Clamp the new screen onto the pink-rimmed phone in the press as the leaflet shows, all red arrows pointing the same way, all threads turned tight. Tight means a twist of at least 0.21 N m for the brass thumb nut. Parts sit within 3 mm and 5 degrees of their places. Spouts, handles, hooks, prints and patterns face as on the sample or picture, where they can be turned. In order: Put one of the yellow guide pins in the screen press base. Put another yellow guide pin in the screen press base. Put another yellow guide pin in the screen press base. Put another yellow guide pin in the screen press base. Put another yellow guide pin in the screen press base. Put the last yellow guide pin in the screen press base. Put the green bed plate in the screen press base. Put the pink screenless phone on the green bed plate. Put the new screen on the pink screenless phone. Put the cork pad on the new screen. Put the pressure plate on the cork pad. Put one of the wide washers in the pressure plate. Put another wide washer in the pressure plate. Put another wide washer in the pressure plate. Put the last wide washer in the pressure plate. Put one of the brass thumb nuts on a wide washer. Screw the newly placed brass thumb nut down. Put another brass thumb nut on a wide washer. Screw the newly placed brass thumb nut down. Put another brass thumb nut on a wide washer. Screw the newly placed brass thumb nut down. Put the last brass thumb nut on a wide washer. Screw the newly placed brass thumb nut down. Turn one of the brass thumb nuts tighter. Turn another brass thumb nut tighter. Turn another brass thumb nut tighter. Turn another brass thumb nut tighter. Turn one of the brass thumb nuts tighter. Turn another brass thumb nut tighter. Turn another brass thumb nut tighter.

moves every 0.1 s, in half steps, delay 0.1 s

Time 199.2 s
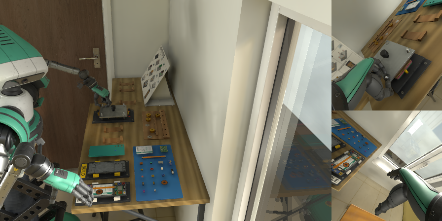C529 R433683430500600499599500513096t515488623i521606624m504606625r487607622l472604602e360701416 L415719650500600500402500520013t518473606i518434607m506456564r490457557l478459552e312645649

hold
Lt499500500i499500500
L500498500
L500494500
L500478500t500499500i500499500m500500502r500501501l500500501
L500460498m500501505r500502504
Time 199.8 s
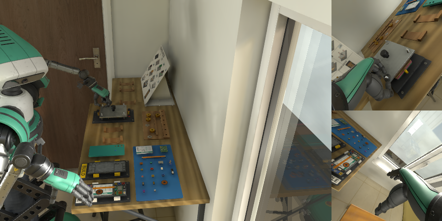C529 R433683430500600499599500513096t515488623i521606624m504606625r487607622l472604602e360701416 L415719650500600500402500520016t517475606i517433607m506456564r490457557l478459552e311645648

L502436496500502500500m500501507r500501504l501503503
L510422490500504500500m500500506r500501503l501502505
L533426471500506502500m500500505r500500502
L558444448498508502500r500500502
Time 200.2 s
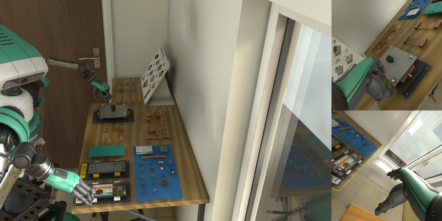C529 R433683430500600499599500513096t515488623i521606624m504606625r487607622l472604602e360701416 L416707649501600501402501521014t517474606i517432607m506457571r490459561l479461555e310645647

L577468435498508500500r500500502l500500502
L583484429500508500500r500500502l500500502
L583494427500508500500r500500502
L581498427500508500500r500500502
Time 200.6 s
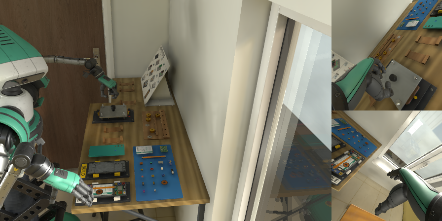C529 R434683430500600499599500513096t515488623i521606624m504606625r487607622l472604602e360701416 L430699637500600500404500527014t517474606i517432607m506457574r490459564l479461559e323648653

L583500427500508498500
L583500427500508498500
L583500427498508498500
L583500427500508500500e605534488
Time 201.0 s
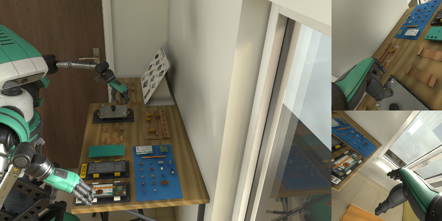C529 R433683430500600499599500513096t515488623i521606624m504606625r487607622l472604602e360701416 L447699621500600500405500532014t517474606i517432607m506457574r490459565l479461559e345657657

L583498427500508500500e607526478
L583498427500508498500
L583500427500506498500
L581504429500508498500
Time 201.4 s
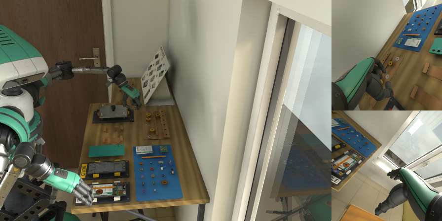C529 R434683430500600499599500513096t515488623i521606624m504606625r487607622l472604602e360701416 L465699606499600500407499538014t517474606i517432607m506457574r490459566l479461559e367663652

L581514429500508498500
L577528433500508498500
L562552447500506498500
L544576464500504498500e537524466
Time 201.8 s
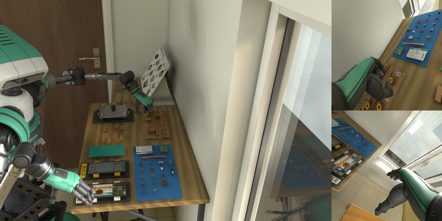C529 R434683430500600499599500513096t515488623i521606624m504606625r487607622l472604602e360701416 L482701591499600500410499543014t517474606i517432607m506457574r490459566l479461559e387667642

L523586483e515526483
L508578496e500526494
L500560504e494522500
L498538502
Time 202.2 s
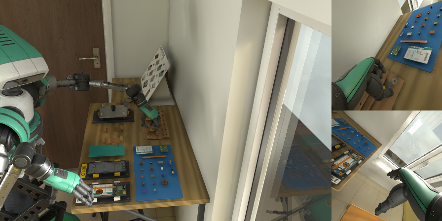C529 R434683430500600499599500513096t515488623i521606624m504606625r487607622l472604602e360702416 L488717586500600500411500545014t517474606i517432607m506457574r490459566l479461559e391673636

L498520502
hold
hold
hold
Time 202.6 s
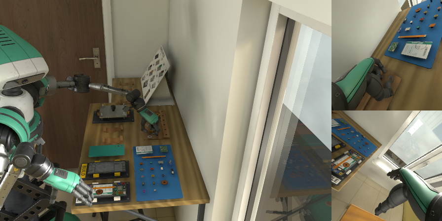C529 R433683430500600499599500513096t515488623i521606624m504606625r487607622l472604602e360702416 L488723586500600500411500545014t517474606i517432607m506457574r490459566l479461559e391675636

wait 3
L500508500
L498516500
L498522500
L500522500
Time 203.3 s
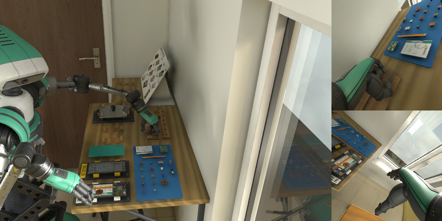C529 R433683430500600499599500513096t515488623i521606624m504606625r487607622l472604602e360702416 L487724586500600500411500545014t517474606i517432607m506457574r490459566l479461559e391675636

L500518500
L500512500
L500506500
Li500500501
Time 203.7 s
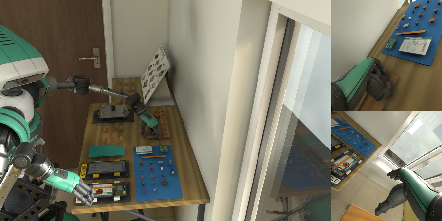C529 R434683430500600499599500513096t515488623i521606624m504606625r487607622l472604602e360702416 L488728586500600500411500545015t517474606i517432607m506457574r490459566l479461559e390677636

Lt501498501i500502501
Lt500495501i500504501
Li500505500
Li500505500
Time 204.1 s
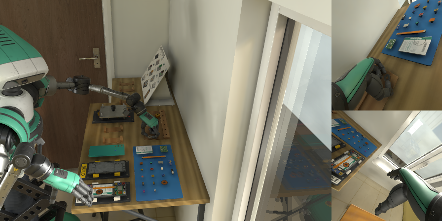C529 R433683430500600499599500513096t515488623i521606624m504606625r487607622l472604602e360702416 L488728586500600500411500545011t517471607i517434608m506457574r490459566l479461559e390677636

Li501505500
Lt500502499i500501499
Lt501499498i501503498m500500498r500500498l500500498
Lm500500497r500500497l501500497
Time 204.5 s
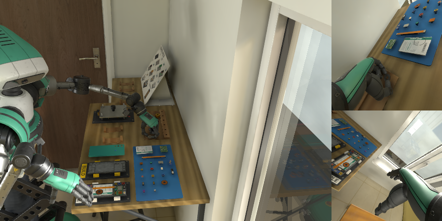C529 R433683430500600499599500513096t515488623i521606624m504606625r487607622l472604602e360702416 L488728586500600500411500545009t517471606i518437608m506457574r490459566l479461559e391677636

Lt501497499i501504499m500500497
Li500504499m500500497r500500497l501499497
Lm500500497r500500497
Lm500500497l500500498
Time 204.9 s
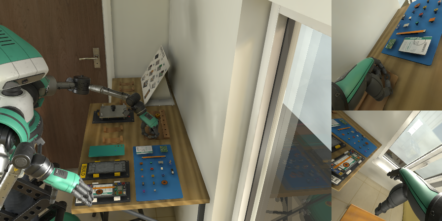C529 R433683430500600499599500513096t515488623i521606624m504606625r487607622l472604602e360702416 L488728586500600500411500545009t517470606i518436607m506457570r490459562l479460556e390677636

Lm500500497r500500497l500500498
hold
Lm500499497r500499498l500499498
L498500500
L498482500
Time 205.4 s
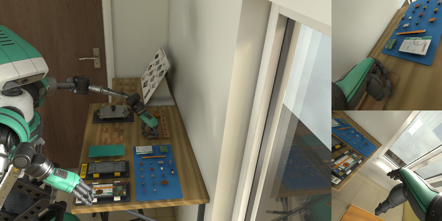C529 R433683430500600499599500513096t515488623i521606624m504606625r487607622l472604602e360702416 L488728586500600500411500545009t518470606i518436607m506456566r490459559l479460553e390677636

L500460500r499499499l500499499
L502428500500502500500
L498408504500506500500
L487400517500514500500
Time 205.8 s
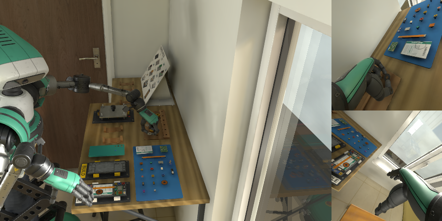C529 R434683430500600499599500513096t515488623i521606624m504606625r487607622l472604602e360702416 L488720586500600500411500545009t518470606i518436608m506456565r490458557l478459552e391674637

L476404537500522500500e483462523
L461426564500526500500e467468533
L448452584500526500500e448480540
L440478596500526502500e438488541
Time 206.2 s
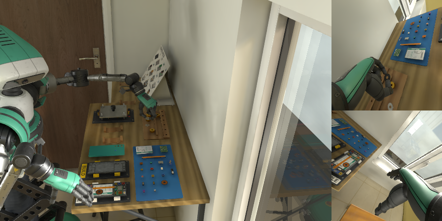C529 R434683430500600499599500513096t515488623i521606624m504606625r487607622l472604602e360702416 L483701593501600500418500557009t518470606i518436608m506456565r490458557l478459552e387667641

L438494599500526502500
L438500601500526502500
L440502602500526500500
L440500602500526500500
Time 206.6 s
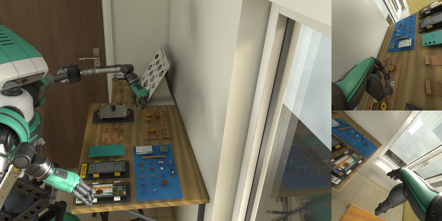C529 R433683430500600499599500513096t515488623i521606624m504606625r487607622l472604602e360702416 L471699613500600500430500571009t518470606i518436608m506456565r490458557l478459552e374666649

L438502599502526502500
L438502599502526502500
L440506600502526502500
L440516598500526502500
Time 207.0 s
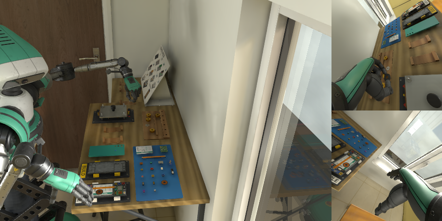C529 R433683430500600499599500513096t515488623i521606624m504606625r487607622l472604602e360702416 L458699634501600500444500583009t518470606i518436608m506456565r490458557l478459552e365664653

L444530590500524502500
L461550564500518500500
L481564535502510500500
L494558512502504502500
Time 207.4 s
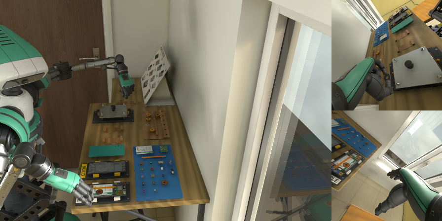C529 R433683430500600499599500513096t515488623i521606624m504606625r487607622l472604602e360702416 L447704652501600499459501591009t518470606i518436608m506456565r490458557l478459552e360665654

L498542502e500502500
L500520500t499498499
hold
L500500500
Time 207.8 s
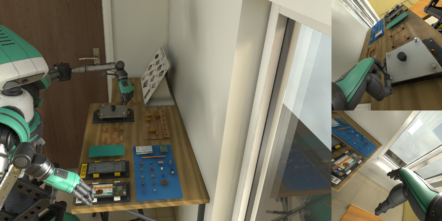C529 R434683430500600499599500513096t515488623i521606624m504606625r487607622l472604602e360702416 L446714654500600500461500592009t518470606i518436608m506456565r490458557l478459552e360666654

hold
hold
hold
hold
L496500500
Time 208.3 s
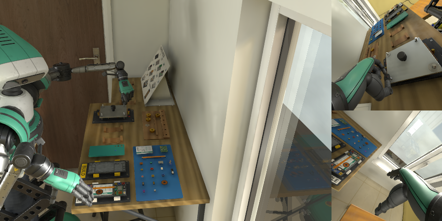C529 R434683430500600499599500513096t515488623i521606624m504606625r487607622l472604602e360702416 L446714654500600500460500592009t517470606i518436608m506456565r490458557l478459552e360666654

L494502500
L496504500
L498504500
L500506498
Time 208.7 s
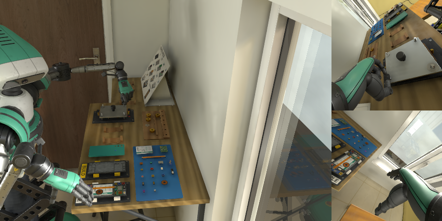C529 R433683430500600499599500513096t515488623i521606624m504606625r487607622l472604602e360702416 L446715654500600500460500592009t517470606i518436608m506456565r490458557l478459552e360666654

L500506500
L500504500
hold
hold
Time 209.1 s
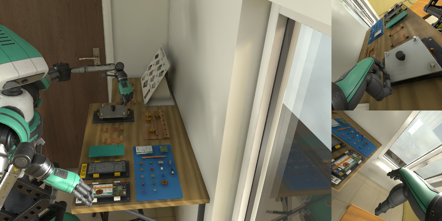C529 R433683430500600499599500513096t515488623i521606624m504606625r487607622l472604602e360702416 L446716653500600500460500592009t517470606i518436608m506456565r490458557l478459552e360666654

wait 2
L500504500
L500510500
L500514500
L500512500
L500508500
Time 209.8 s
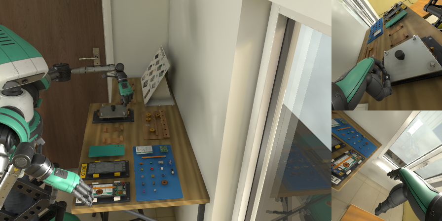C529 R433683430500600499599500513096t515488623i521606624m504606625r487607622l472604602e360702416 L446717653500600500460500592009t517470606i518436608m506456565r490458557l478459552e360666654

L500506500
Lt500499500i500501500
Lt500501500i500499500
Lt500502500i500498500
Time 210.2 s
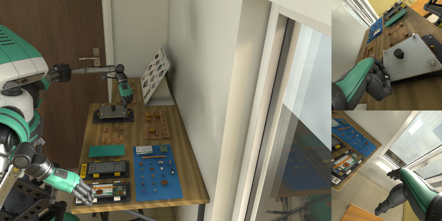C529 R433683430500600499599500513096t515488623i521606624m504606625r487607622l472604602e360702416 L446719653500600500460500592009t517470607i518436608m506456565r490458557l478459552e360667654

Lt500503500i500497500
Lt500503500i500496500m500501504r500500502l500502502
Lm500500506r501503504l501502503
Lm500500506r500502506l500502505
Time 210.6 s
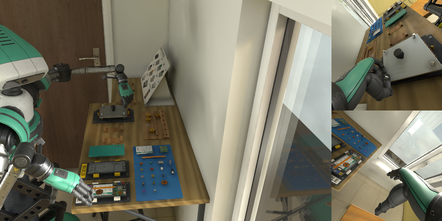C529 R433683430500600499599500513096t515488623i521606624m504606625r487607622l472604602e360702416 L446719653500600500460500592013t517473607i518433608m506456565r490458558l478459552e360667654

Lm500500505
Lm500500504r500499503l500500503
Lr500500502
L500498500r500500502l501500502
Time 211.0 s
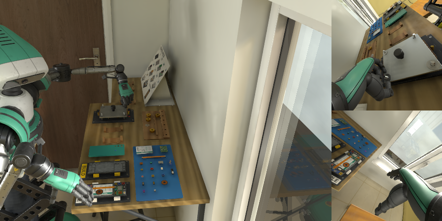C529 R433683430500600499599500513096t515488623i521606624m504606625r487607622l472604602e360702416 L446719653500600500460500592015t517474607i518432608m506456573r490460563l478461557e360667654

L500492500r500500502
L498476500
L500458498l500500501
L504434494500498500500
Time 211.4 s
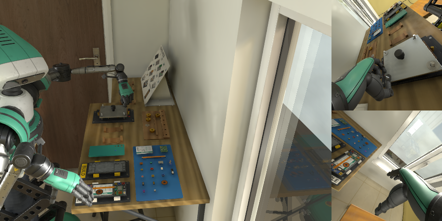C529 R434683430500600499599500513096t515488623i521606624m504606625r487607622l472604602e360702416 L446717653500600500461500592015t517474607i518432608m506456574r490460566l479461559e360666654

L513420485500496500500
L536428463500494500500
L559450438500492500500
L575472423498492500500
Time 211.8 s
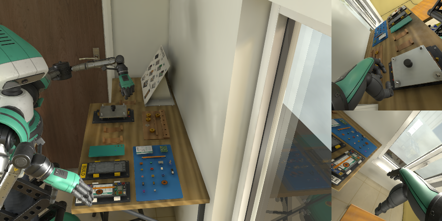C529 R433683430500600499599500513096t515488623i521606624m504606625r487607622l472604602e360702416 L449703650500600500458500591015t517474607i518432608m506456574r490460566l478461560e362664654

L579486419498492500500e563502477
L579496419500490500500
L579502419500490500500
L579512419500490498500
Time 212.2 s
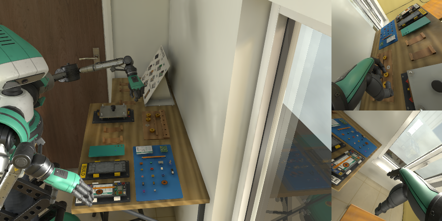C529 R434683430500600499599500513096t515488623i521606624m504606625r487607622l472604602e360701416 L465699634499600500452500588015t517474607i518432608m506456574r490460566l478461560e375665649

L575524423500492498500
L563550437500492498500
L546574454500492500500
L523586477
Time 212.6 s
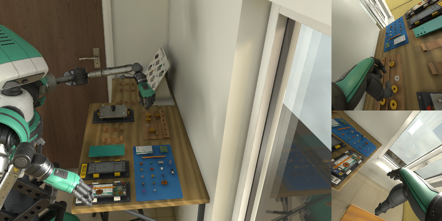C529 R434683430500600499599500513096t515488623i521606624m504606625r487607622l472604602e360701416 L480704618500600500447500585015t517474607i518432608m506456574r490460566l478461560e388668641

L506582494e498526494
L500562502e494518500
L498540502500500498500e496512500
L498520500
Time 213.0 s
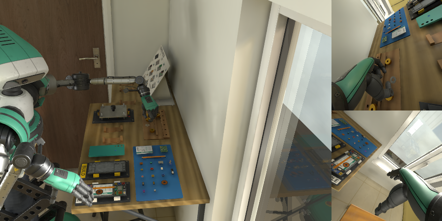C529 R434683430500600499599500513096t515488623i521606624m504606625r487607622l472604602e360702416 L483720615499600500445500584015t517474607i518432608m506456574r490460566l478461560e390673638

hold
hold
hold
hold
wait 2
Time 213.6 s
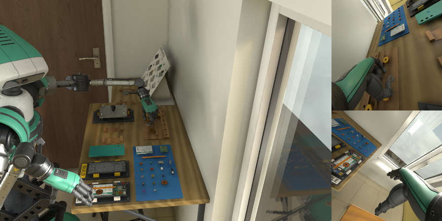C529 R434683430500600499599500513096t515488623i521606624m504606625r487607622l472604602e360702416 L483723615500600500445500584015t517474607i518432608m506456574r490460566l478461560e389674638

L500508500
L498516500
L498522500
L500522500
L500520500
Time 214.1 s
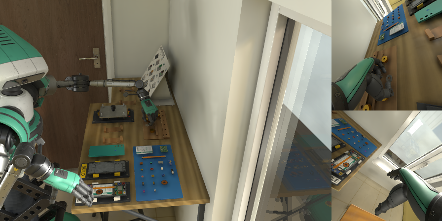C529 R434683430500600499599500513096t515488623i521606624m504606625r487607622l472604602e360702416 L483725615500600500445500584015t517474607i518432608m506456574r490460566l478461560e389675638

L500514500
hold
Li499500500
Lt501497500i500502500
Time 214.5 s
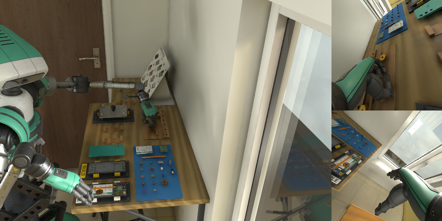C529 R433683430500600499599500513096t515488623i521606624m504606625r487607622l472604602e360701416 L483728615500600500445500584015t517474606i518432607m506456574r490460566l478461560e389676637

Lt500495500i500505500
hold
Lt500497500i500504500
Li500504501
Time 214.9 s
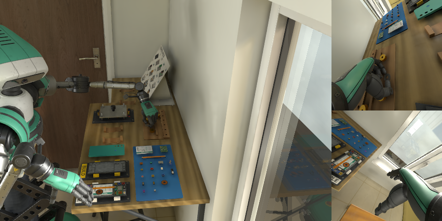C529 R433683430500600499599500513096t515488623i521606624m504606625r487607622l472604602e360702416 L483728615500600500445500584009t517470606i518436607m506456574r490460566l478461560e389676637

Lt500501500i500500501
Li500501499r500500499l501500499
Lt500498499i500502499m500500497r500500497l501500497
Lt501497499i501504499
Lm500500497r500500497l501500497
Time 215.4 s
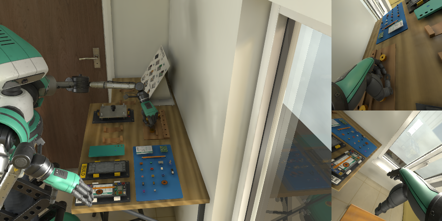C529 R433683430500600499599500513096t515488623i521606624m504606625r487607622l472604602e360702416 L483728614500600500445500584009t517471606i518437607m506456573r490460565l479461559e389676637

Lm500500497r500500497l501500497
Lm500500497
Lm500500497r500500497l500499498
hold
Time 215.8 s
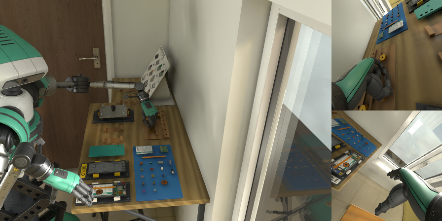C529 R433683430500600499599500513096t515488623i521606624m504606625r487607622l472604602e360702416 L483728615500600500445500584008t518470606i518437607m506456569r490460561l479461555e389676637

Lm500500497r500499498l500499499
L498502500
L498484500m500499498r500499498l500499499
L498462500
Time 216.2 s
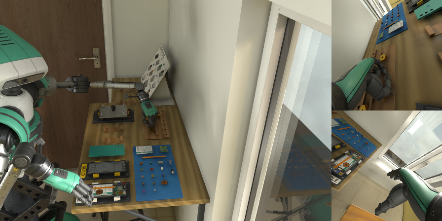C529 R433683430500600499599500513096t515488623i521606624m504606625r487607622l472604602e360702416 L483728615500600500445500584008t518470606i518437608m506456565r490459559l479460553e389676637

L500430498500502500500
L496410498500506500500t499497498i500505498r499499499
L482402501500516500500
L460406506500528500500e489462518
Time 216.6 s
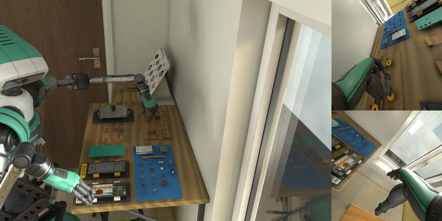C529 R433683430500600499599500513096t515488623i521606624m504606625r487607622l472604602e360701416 L482713614500600500448500585009t518470606i518437608m506455565r490458557l479459553e389672638

L430424509500534500500
L405450512500534500500
L391474513500534502500
L385490513500534502500
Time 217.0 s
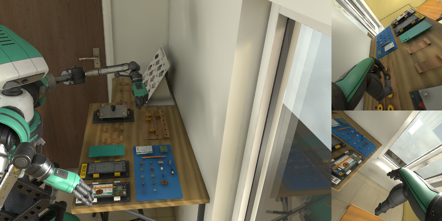C529 R434683430500600499599500513096t515488623i521606624m504606625r487607622l472604602e360702416 L467699617501600501469500595009t517470606i518437608m506455565r490458557l478459553e383667645

L385498511500534502500
L385502511500534502500
L385504513500536502500
L383506513500536502500
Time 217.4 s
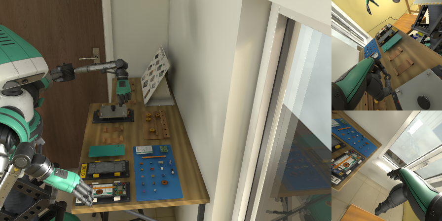C529 R434683430500600499599500513096t515488623i521606624m504606625r487607622l472604602e360702416 L444698619501600501493499600009t517470606i518437608m506455565r490458557l478459553e366666653

L385516513500534504500
L395528512500532504500
L428548509498524502500
L460564504498514502500
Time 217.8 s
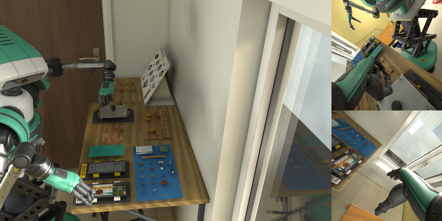C529 R433683430500600499599500513096t515488623i521606624m504606625r487607622l472604602e360702416 L421702622501600501516499599009t517470606i518437608m506455565r490458557l478459553e348660656

L484558501t500499499i501504498
L496542502500502502500i501503498m500501501r500500501
L500520500m500501502r500500502l500500501
Ll500501502
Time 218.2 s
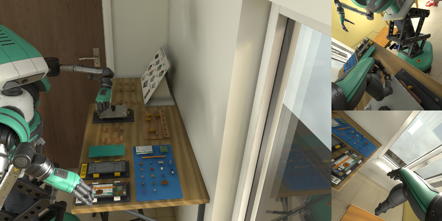C529 R434683430500600499599500513096t515488623i521606624m504606625r487607622l472604602e360702416 L418713623500600500520500598008t518470606i518437608m506456565r490458558l478459553e345659657

L500500500m500500502r500500502
hold
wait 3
L502502502
L502506502
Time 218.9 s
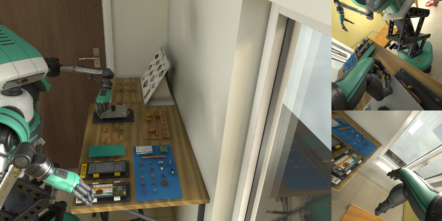C529 R433683430500600499599500513096t515488623i521606624m504606625r487607622l472604602e360702416 L418713623500600500520500598008t518470606i518437608m506456568r490458560l478460555e345660657

L502508502
L502506500
L502506498
L500506498
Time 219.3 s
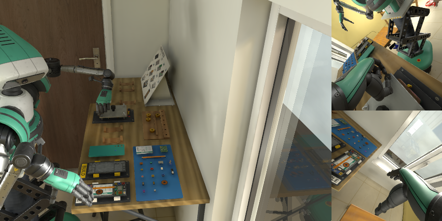C529 R433683430500600499599500513096t515488623i521606624m504606625r487607622l472604602e360702416 L419715623500600500520500598008t518470606i518437608m506456568r490458560l478460555e346660657

hold
hold
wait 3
L500506500
L500512500
